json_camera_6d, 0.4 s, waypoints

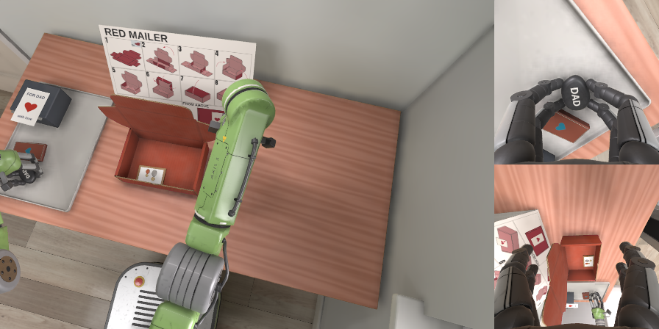R -55 -39 794, -22 23 95, -20 94 -28, 126, tips 18 -75 147, 18 74 147, -18 74 147, -18 -74 147. L -673 30 992, -1 29 96, -87 47 -15, 32, tips 19 21 146, 18 -27 146, -18 -25 146, -18 25 146. Base. Camera 981, 1 -29 -96
{"right": {"position": [-0.055, -0.039, 0.794], "rotation": [0.953, 0.254, 0.164, -0.202, 0.939, -0.278], "gripper": 0.126, "thumb": [0.018, -0.075, 0.147], "index": [0.018, 0.074, 0.147], "middle": [-0.018, 0.074, 0.147], "ring": [-0.018, -0.074, 0.147]}, "left": {"position": [-0.673, 0.030, 0.992], "rotation": [0.494, 0.833, -0.250, -0.869, 0.471, -0.151], "gripper": 0.032, "thumb": [0.019, 0.021, 0.146], "index": [0.018, -0.027, 0.146], "middle": [-0.018, -0.025, 0.146], "ring": [-0.018, 0.025, 0.146]}, "base": [0.000, 0.000, 0.000]}

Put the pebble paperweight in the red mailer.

{"right": {"position": [-0.055, -0.039, 0.794], "rotation": [0.953, 0.254, 0.164, -0.202, 0.939, -0.278], "gripper": 0.126, "thumb": [0.018, -0.075, 0.147], "index": [0.018, 0.074, 0.147], "middle": [-0.018, 0.074, 0.147], "ring": [-0.018, -0.074, 0.147]}, "left": {"position": [-0.672, 0.012, 0.937], "rotation": [0.483, 0.839, -0.251, -0.875, 0.460, -0.148], "gripper": 0.017, "thumb": [0.018, 0.011, 0.143], "index": [0.018, -0.010, 0.142], "middle": [-0.018, -0.008, 0.141], "ring": [-0.018, 0.008, 0.141]}, "base": [0.000, 0.000, 0.000]}
